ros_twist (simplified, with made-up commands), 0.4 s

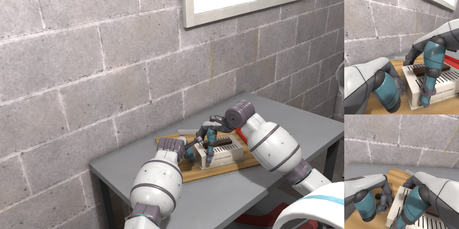R 851 -125 913, 9 36 -93, 96 -27 -1, 107, tips 21 -7 154, 30 121 155, 5 121 154. L 862 -83 880, 0 -51 -86, -96 24 -14, 0, tips 30 -55 100, 26 -57 153, 9 -55 93. Camera -62 527 1645, 78 -44 -45, -52 -85 -7

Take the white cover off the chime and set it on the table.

right_twist: {linear: {x: 0.000, y: -0.003, z: 0.031}, angular: {x: 0.00, y: 0.00, z: 0.00}}
right_gripper: {position: 0.091}
right_thumb: {thumb_x: -0.001, thumb_y: 0.005, thumb_z: -0.002}
right_index: {index_x: 0.000, index_y: -0.011, index_z: -0.005}
right_middle: {middle_x: 0.002, middle_y: -0.013, middle_z: -0.002}
left_twist: {linear: {x: 0.000, y: -0.002, z: -0.002}, angular: {x: 0.00, y: 0.00, z: 0.00}}
left_gripper: {position: 0.000}
left_thumb: {thumb_x: 0.000, thumb_y: 0.000, thumb_z: 0.000}
left_index: {index_x: -0.002, index_y: -0.006, index_z: 0.001}
left_middle: {middle_x: 0.000, middle_y: 0.000, middle_z: 0.000}
